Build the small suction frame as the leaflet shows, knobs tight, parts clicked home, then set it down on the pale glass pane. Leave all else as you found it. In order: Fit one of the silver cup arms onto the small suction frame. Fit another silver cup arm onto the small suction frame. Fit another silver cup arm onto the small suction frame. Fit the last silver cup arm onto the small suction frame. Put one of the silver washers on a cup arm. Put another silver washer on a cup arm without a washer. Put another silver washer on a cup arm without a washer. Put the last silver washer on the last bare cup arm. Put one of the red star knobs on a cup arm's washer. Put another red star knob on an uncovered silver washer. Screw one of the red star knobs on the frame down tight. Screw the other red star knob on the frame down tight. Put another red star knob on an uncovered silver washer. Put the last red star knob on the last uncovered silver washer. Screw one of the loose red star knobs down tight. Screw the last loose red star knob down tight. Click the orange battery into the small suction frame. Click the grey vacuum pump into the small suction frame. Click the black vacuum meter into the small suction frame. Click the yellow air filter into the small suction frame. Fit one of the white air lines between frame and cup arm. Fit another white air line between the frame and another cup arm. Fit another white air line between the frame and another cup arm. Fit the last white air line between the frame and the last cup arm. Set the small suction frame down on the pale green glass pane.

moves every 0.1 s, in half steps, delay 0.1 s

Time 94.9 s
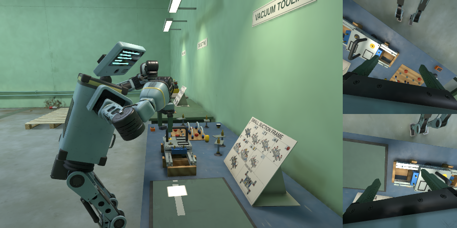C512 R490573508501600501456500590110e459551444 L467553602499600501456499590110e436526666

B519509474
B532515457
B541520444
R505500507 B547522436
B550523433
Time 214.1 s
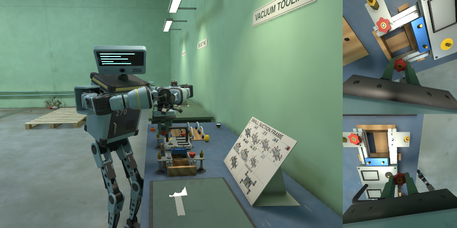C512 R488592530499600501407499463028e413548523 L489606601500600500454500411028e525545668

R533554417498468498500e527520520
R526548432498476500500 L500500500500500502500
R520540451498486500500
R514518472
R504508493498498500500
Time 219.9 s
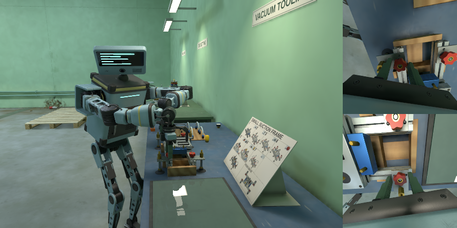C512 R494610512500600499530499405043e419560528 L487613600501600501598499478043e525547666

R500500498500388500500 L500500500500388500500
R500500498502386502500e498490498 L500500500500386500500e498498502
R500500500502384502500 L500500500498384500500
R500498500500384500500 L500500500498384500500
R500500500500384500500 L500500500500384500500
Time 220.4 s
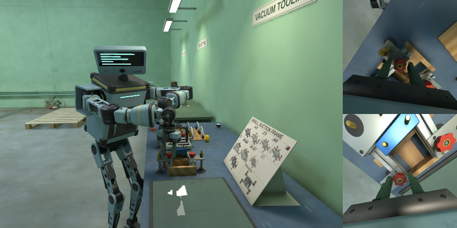C512 R495610512500600499598500479043e419559527 L487613600501600501568499574043e525548666

R498500500500384502500 L500500500500384500500e500498500
R500500500500384502500 L500500500500384500500
R500500500502384502500e502490500 L500500500498384500500
R500500500502384502500 L500500500498384500500
R500498500500384500500 L500500500500386500500
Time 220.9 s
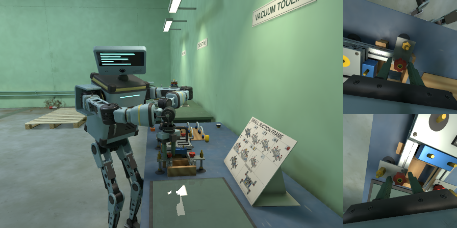C512 R494611512500600499564501577043e419558527 L487613600501600501466499594043e525548666

R500500500500386500500 L500500500500386500500e498498498
R500502500500386502500 L500500500500384498500
R502500500500384502500 L500500500500384498500
R500500500500384502500e500492500 L500502502498384500500
R500500500502384502500 L500500500498384500500
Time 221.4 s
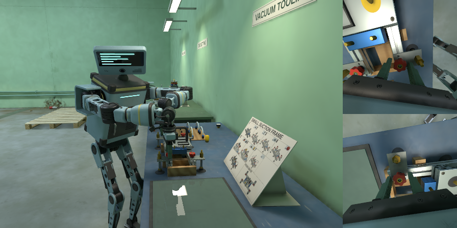C512 R495611512500600498461501592043e419557527 L487613600501600502401501514043e525549666

R500498500502384500500 L500498500500384500500
R500502500500384500500 L500500500500384500500e500498500
R498500498500384500500 L500500500498384498500
R500498500500384502500 L500500500500384498500
R500500500500384502500e500492500 L500500500500384500500
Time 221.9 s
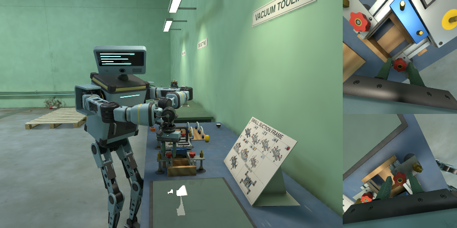C512 R494610511500600499400501508043e419557527 L487613600501600501443502418043e525549666

R500500500500384502500 L500500500498384500500
R500500500500394500500 L500500500498392500500e500498500
R500500502502434500500 L500500500500434500500
R500500500500476500500 L500500500500476500500
R502500500500496500500
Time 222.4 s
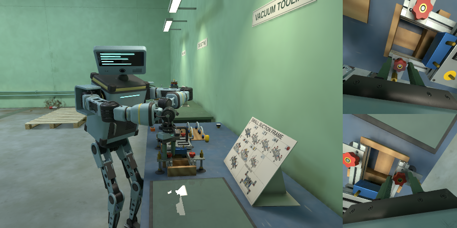C512 R494610512500600499427499431043e419556527 L487613600501600501523501403043e525549666

hold
R500500500
R500500500500500500460 L500500500500502500460
R500500500500500500460 L500500500500500500460
R500500500500500500464 L500500500500500500464
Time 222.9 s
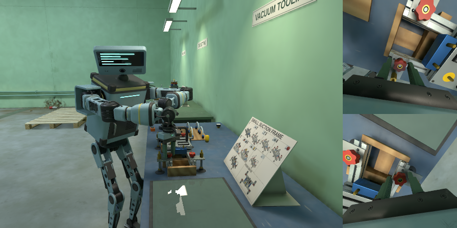C512 R494610512500600499428499431030e419556527 L487613600501600501523501403029e525549666

R500500500
R500500500500508500500 L500500500500508500500
R500500500500548500500 L500500500502548500500
R500500500500592498500 L500500500502592500500
R500500500498612498500e498498498 L500500500502612500500
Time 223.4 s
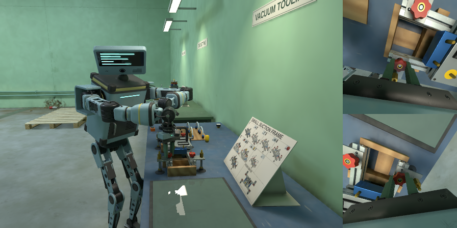C512 R494610512500600499413499451028e419557527 L487613600501600501498501400028e525549666

R500500500498614500500 L500500500502614500500
R500500500498614498500 L500500500502614500500e498492498
R500500500498616498500 L500500500502616500500
R500500500498616498500 L500500500502616500500
R500500500498616498500e498500498 L500500500502616500500
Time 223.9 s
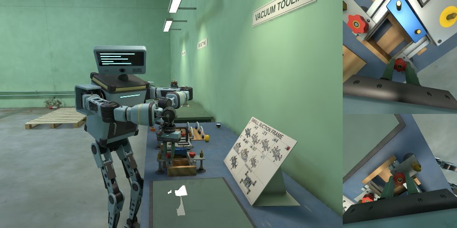C512 R495611512500600499416500554028e419557528 L487613600501600501411501454028e525549666

R500500500498614498500 L500500500502616500500
R500500500498614498500 L500500500502616498500
R500500500498616498500 L500500500502614498500e499492496
R500500500498616500500 L500500500502614500500
R500500500498614500500e498500498 L500500500502616500500
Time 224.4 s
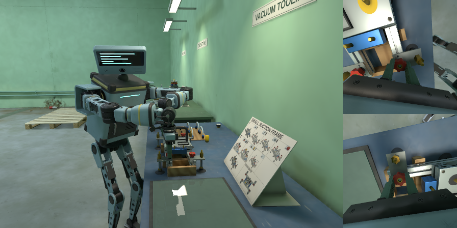C512 R495611512500600500508500600028e419558528 L487613600501600501418500557028e525548666

R500500500498614500500 L500500500502616498500
R500500500496616499500 L500500500502616498500e499494496
R500500500496616499500 L500500500502616500500
R500500500498614500500 L500500500502616500500
R500500500498614500500e498502500 L500500500502614498500e499494496
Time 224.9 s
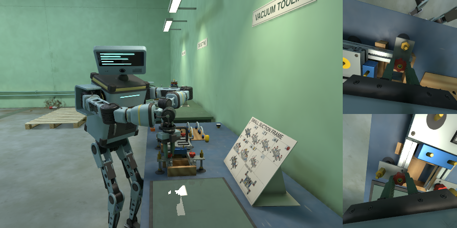C512 R494611511500600499592500540028e419559528 L487613600500600501513499599028e525548666

R500500500498616500500 L500500500502614498500
R500500500498616500500 L500500500502616498500
R500500500498616500500 L500500500502616498500
R500500500498616500500e498500500 L500500500502616498500e499494496
R500500500496614499500 L500500500502616498500
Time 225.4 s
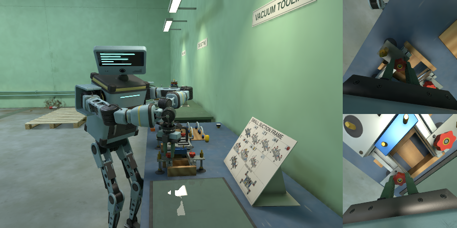C512 R494611511500600500578500437028e419560528 L487613600500600501594500535028e525548666

R500500500496608499500 L500500500502608498500
R502500500498572500500 L500500500502572498500
R502500500498530500515 L500500500500532498515
R500500500498508500500
R500500500
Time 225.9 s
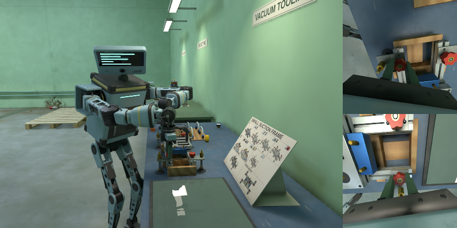C512 R495611512500600499524499403040e419561528 L487613600501600501595500470041e525548666

hold
R500500500500492500500 L500500500502492500500
R500500500500452500500 L500500500500452500500e498494498
R500500500500408500500 L500500500500408500500
R500500500500388500500e498490498 L500500500500388500500
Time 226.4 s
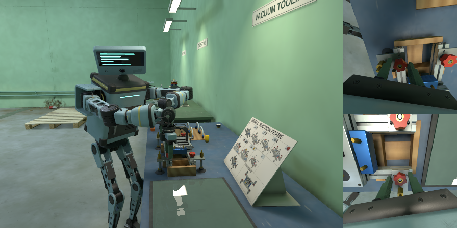C512 R495611512500600499547499411043e419560528 L487613600501600501600499494043e525547666

R500500500500384502500 L500500500498384500500
R500498498500384502500 L500498500498384500500
R498500500502384502500 L500500500500384500500
R500500500502384500500 L500500500500384500500e500498498
R500500500500384500500e499492496 L500500500500384500500
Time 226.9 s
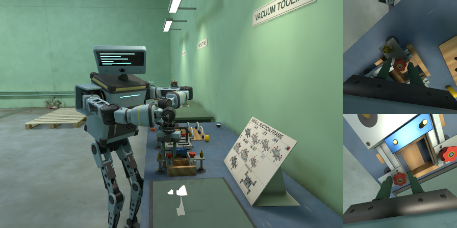C512 R494611512500600499600500500043e419559528 L487613600501600501551498586043e525548666

R500500500500384502500 L500500500500384500500
R500496500500384502500 L500500500498384498500
R500504502502386502500 L500502500498384498500
R500502498502386500500e498494498 L500500500498384500500
R500500500500384500500 L500500500500384500500
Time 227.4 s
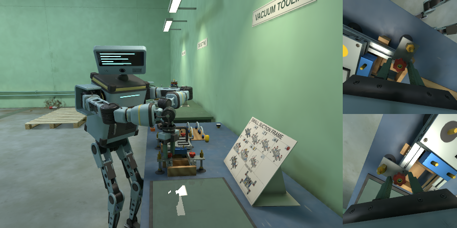C512 R495611512500600499546501589043e419558527 L487613600501600501447500585043e525548666

R500498500500384502500 L500500500500386500500e500498500
R500498500500384502500 L500498500498386500500
R500500500500384500500 L500500500498384500500
R500502500500384500500 L500502500500384500500
R500500500500384502500e502492500 L500500500500384500500e500498498
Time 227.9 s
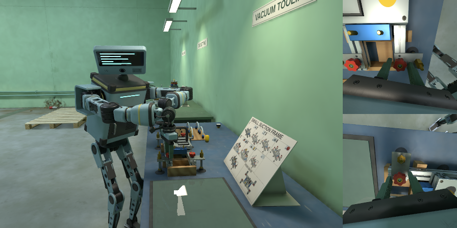C512 R494611512501600499443502582043e419557527 L487613600501600501400501493043e525549666

R500500500500384502500 L500500500500384500500
R500498500500384502500 L500500500500384498500
R500500500502384502500 L500500500500384498500
R500500500502384500500e500494500 L500498500498384500500e500500500
R500502500500384500500 L500500500498384500500
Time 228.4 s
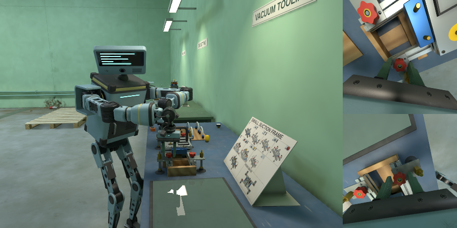C512 R495611512500600499401500487043e419556527 L487613600501600502460502408043e525549666

R500500500500392500500 L500500500500392500500
R500502500500434502500 L500502500500434500500
R500500500500478500500 L500500500500476500500
R500498500500496500500
hold
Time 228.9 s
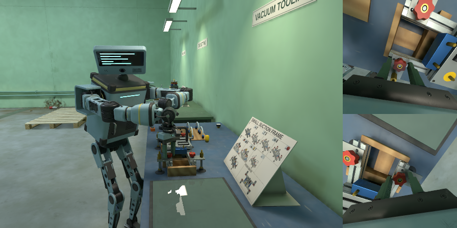C512 R494611512500600499428499431043e419556527 L487613600501600501522501403043e525550666

hold
R500500500500502500460 L500500500500502500460
R500500500500500500460 L500500500500500500460
R500500500500500500464 L500500500500500500462
hold
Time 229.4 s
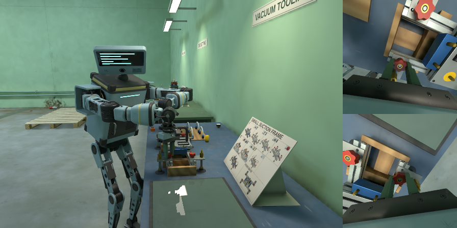C512 R494611512500600499428499431028e419556527 L487613600501600501522501402028e525550666

R500500500500508500500 L500500500500508500500
R500500500500548500500 L500500500500548500500
R500502500500592498500e498498498 L500500500500592500500e500492498
R500502500498612498500 L500500500500610500500
R500502500498614498500 L500500500500614500500
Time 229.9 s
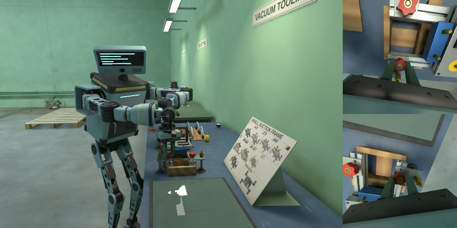C512 R494611512500600499404500471028e419556527 L487613600501600501476501403028e525549666

R500502500498614498500 L500500500502616500500
R500502500498616498500 L500500500502616500500e500494498
R500500500498616498500e498500498 L500500500502614500500
R500500500498614498500 L500500500502614500500
R500500500498614498500 L500500500502614500500
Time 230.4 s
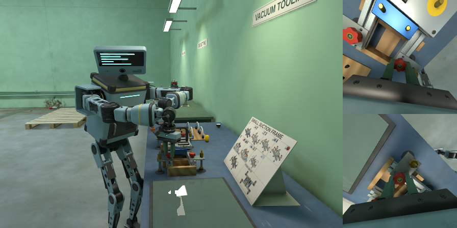C512 R495611512500600499429501571028e419557528 L487613600501600501403501475028e525549666

R498500500498616498500e496502497 L500500500502616500500
R498500500498616498500 L500500500502616500500
R500500500498614500500 L500500500502614500500
R500500500498614500500 L500500500502614500500e499492496
R500500500498616500500e496500497 L500500500502616498500
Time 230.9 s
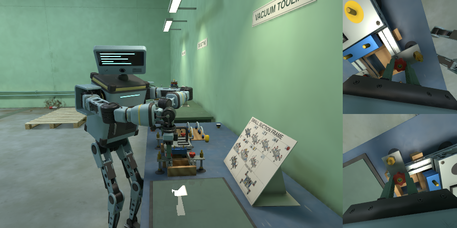C512 R495611511500600499529501596028e419558528 L487613600500600501432500574028e525548666

R500500500498616500500 L500500500502616498500
R500500500498614500500 L500500500502616498500
R500500502498614500500 L500500500502614498500
R500500502496616499500e498500500 L500500500502614498500e499494496
R500500502498616500500 L500500500502616498500
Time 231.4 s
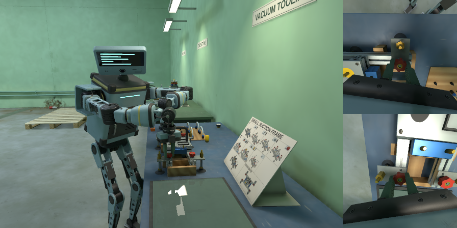C512 R494611511500600500598500519028e419559528 L487613600500600501533499594028e525548666

R500500502498616500500 L500500500502616498500
R500500502498614498500 L500500500502614498500
R502500502498614498500e498502500 L500500500502614498500e499492496
R502500500498616498500 L500500500502616498500
R502500500498608498500 L500500500502608498500
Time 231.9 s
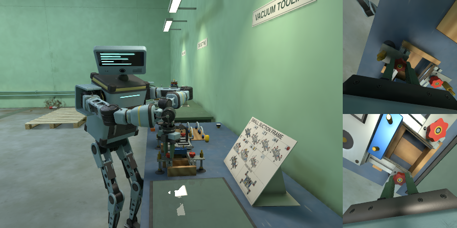C512 R494611511500600499563499422028e419560528 L487613600500600501599500515028e525547666

R502500500498570500500 L500500500500572498500
R502500500498530500515 L500500500500532498515
R502500500498510500500
R500500500498502500500
hold
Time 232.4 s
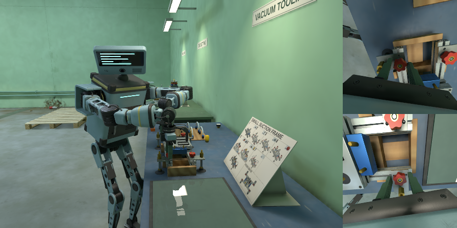C512 R495611512500600499523499403043e419561528 L487613600501600501596500471043e525547666

R498500500500492500500 L500500500500492500500
R500500500500462500500 L500500500500452500500
R500500500500428500500e498492498 L500500500500408500500e500496498
R500500500500410500500 L500500500500388500500
R500500498500408500500 L500500500500384500500
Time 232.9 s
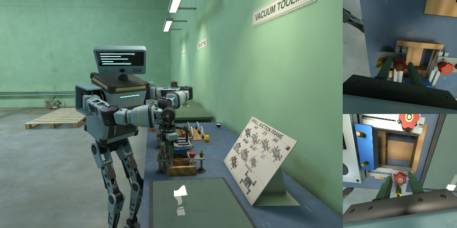C512 R495611512501600499557499418043e419560528 L487613600501600501599499516043e525547666

R500502500500408502500 L500500500498384500500
R500500500500408502500 L500500500498384500500e500498500
R500500500500408502500 L500500500500384500500
R500500498500408500500e500490498 L500500500500384500500
R500498500502406500500 L500500500498384500500
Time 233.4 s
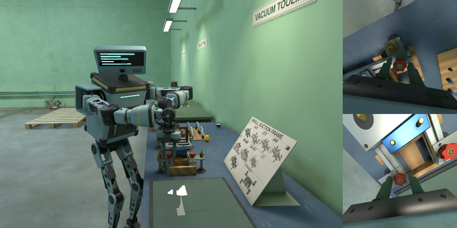C512 R495611512500600498600500490043e419559528 L487613600501600502531498595043e525548666

R498498500502408502500 L500500500498384500500
R500502500500408502500 L500502500500384500500
R500500500500408500500 L500500500500384500500e500498498
R500500500500408500500 L500500500500384500500
R500500500500408502500e500492500 L500500500500386500500
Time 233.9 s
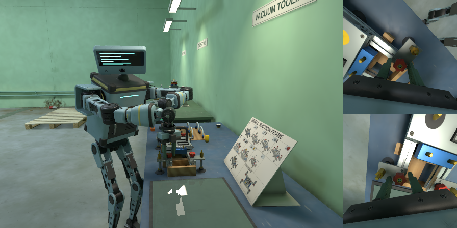C512 R494611512501600499571501570043e419559527 L487613600501600501430499571043e525548666

R502498500500406502500 L500500500500386498500
R500500500502408500500 L500500500498384498500
R498502500502408500500 L500500500498384500500
R500500500500408502500 L500498500500384500500e500498500
R500500500500408502500 L500500500500384500500
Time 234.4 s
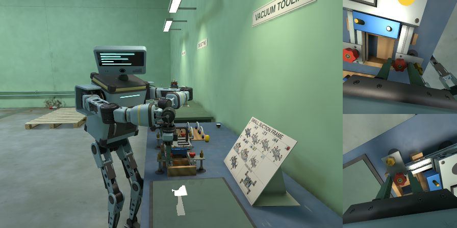C512 R494611511501600499492501600043e419558527 L487613600501600501404501471043e525549666

R500500500500408500500e500492498 L500500500498384500500
R500500500500408500500 L500500500500384500500
R500498500500408500500 L500500500500384498500
R500502500500408502500 L500502500500384498500
R500500500500414502500 L500500500498392500500e500498500
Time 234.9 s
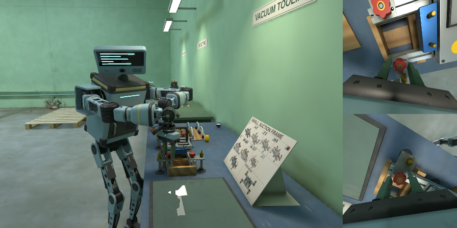C512 R494611512500600499419501558043e419557527 L487613600501600502482502402043e525550666

R500500500500446500500 L500500500500434500500
R500500500500480500500 L500500500500476500500
L500500500
hold
R500500500500502500460 L500500500500502500460
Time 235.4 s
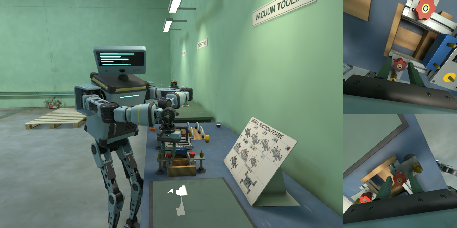C512 R495611512500600498404501528043e419557527 L487613600501600501523501403043e525550666

R500500500500500500460 L500500500500502500460
R500500500500500500460 L500500500500500500461
R500500500500500500471
R500500500500508500500 L500500500500508500500
R500500500500542500500 L500500500500546500500
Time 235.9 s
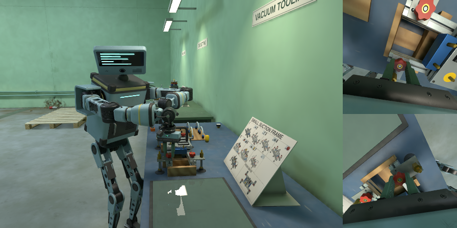C512 R495611512500600498404501529028e419557527 L487613600501600501522501402028e525550666

R500500500500578498500e498496498 L500500500502588500500
R500500500500596498500 L500500500502608500500
R500500500500598498500 L500500500502612500500
R500500500498598498500 L500500500502612500500e500494500
R498500500498600498500 L500500500502610500500
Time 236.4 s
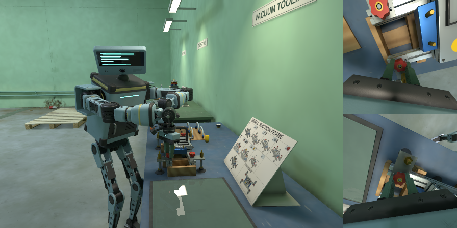C512 R495611512500600499451501587028e419557528 L487613600501600501440501420028e525549666

R498500500498600498500 L500500500502610500500
R500500500498598500500e498500500 L500500500502612500500
R500500500498598500500 L500500500502612500500
R500500500498598500500 L500500500502612500500e499492496
R500500500498598500500 L500500500502612498500
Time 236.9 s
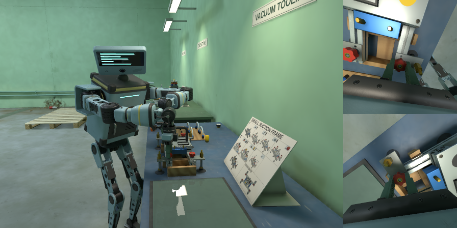C512 R495611511500600499541501591028e419558528 L487613600500600500401500512028e525549666

R500500500498600500500 L500500500502612498500
R500500502498600500500e496500499 L500500500502610498500
R500500502498598500500 L500500500502610500500
R500500502498598500500 L500500500502612498500e499492496
R500500502498600500500 L500500500502612498500
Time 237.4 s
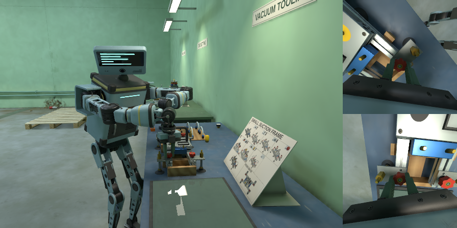C512 R494611511500600500598500522028e419559528 L487613600500600501460500592028e525548666

R500500502498600500500 L500500500502612498500
R502500502498598500500e498500502 L500500500502612500500
R502500502498598500500 L500500500502612498500
R502500500496596499500 L500500500502608498500
R502500500496580499500 L500500500502590498500e499494496
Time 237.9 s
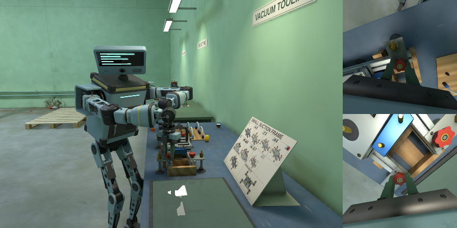C512 R494611511500600500576500435028e419560528 L487613600500600501559499580028e525548666

R502500500498564500500 L500500500502570498500
R502500500498552498500 L500500500502556498500
R502500500498542498500 L500500500502546498500
R502500500498526500500 L500500500500530500500
R502500500500512500500
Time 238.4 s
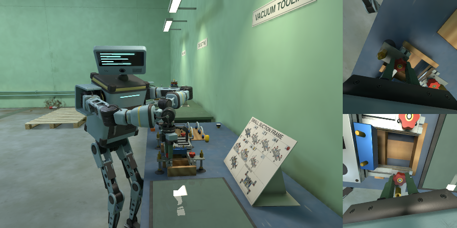C512 R494611512500600499537499407030e419561528 L487613600501600502592499539028e525548666

hold
hold
R500500500
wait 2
R500500500500504500514
hold
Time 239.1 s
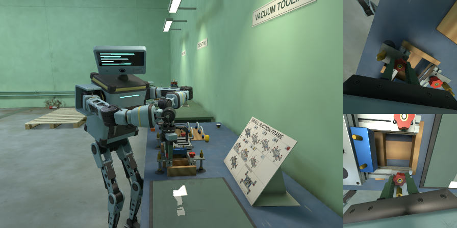C512 R494611512500600499535499406031e419561528 L487613600501600501593499537028e525548666

hold
hold
hold
hold
R500500500500486500500
R500500500500474500460
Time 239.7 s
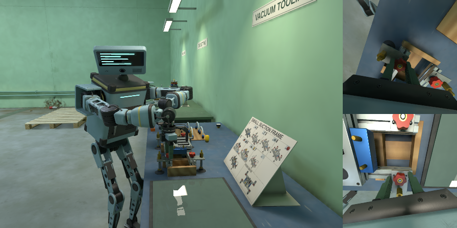C512 R494611512500600499535499406043e419561528 L487613600501600501593499537028e525548666

R500500500500482500460e498492498
R500500500500494500465
hold
R500498500500500500500
R500498500500510500500
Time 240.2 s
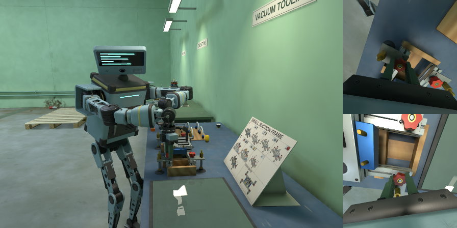C512 R494611512500600499545499411028e419560528 L487613600501600501593499537028e525548666

R500498500500522500500
R500498500500526498500
R500498500500524498500
R500500498500516500500
hold
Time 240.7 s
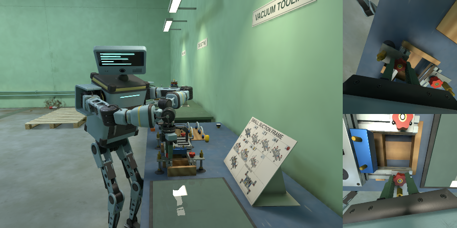C512 R495611512500600499532499405030e419560528 L487613600501600501593499536028e525548666

hold
R500500500498504500517 L500500500500502500518
hold
R500500500
hold
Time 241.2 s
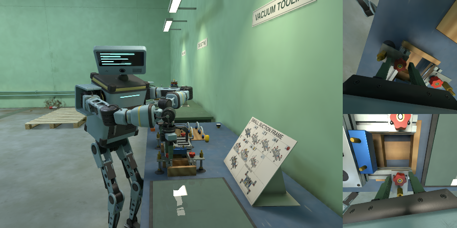C512 R494611512500600498530498405046e419560528 L487613600501600501593499536046e525548666

R500496500 L500496500
R499472506 L500472500
R495446515500494500528 L501450504500496500528
R485432544502480500500 L516450524500470500500
R473432572502464500500 L530466545500438500500e512476553
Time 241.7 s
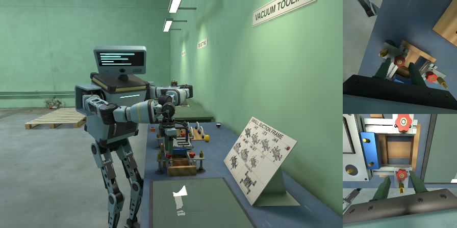C512 R493601516501600499536499407068e417557526 L488605602501600501590499544063e526544669

R468436589500448500500e472478478 L536488554500420500500e512484564
R466438599502436500500 L533504551500414500500e510498561
R466440599502430502500e488462489 L530512545500412502500e507506556
R464444599502428502500e491442492 L529514540500412502500e506506552
R464442599502428502500e496434499 L527512538500410500500
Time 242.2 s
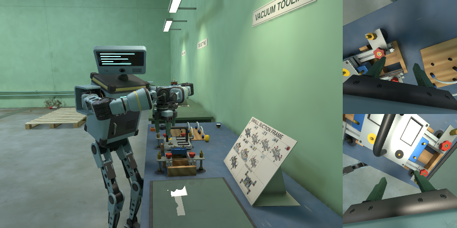C512 R484585542501600499582498442074e412548521 L497606615499600501531499595074e528543685

R466448599504432503500e501440506 L525510538500410500500
R468476591504444503500e507468507 L525512538500412500500
R472512578502458502500 L525512538500412500500
R481560553502474500500 L526512536500410500500
R490590529502488500500 L526510534500410500500
